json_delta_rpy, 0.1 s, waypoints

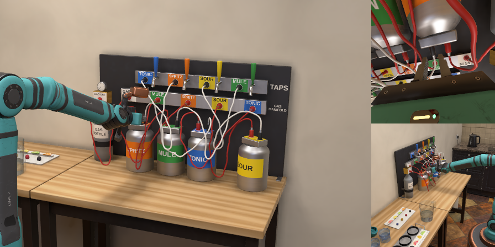R 759 -327 1015, 91 -36 -23, 37 93 0, 26. Camera -1216 -551 1493, 97 2 -24, 2 -100 3

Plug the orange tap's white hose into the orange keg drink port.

{"arm": {"position": {"x": -60.9, "y": 22.3, "z": 41.6}, "rotation": {"roll": -2.2, "pitch": -4.2, "yaw": -0.6}}}
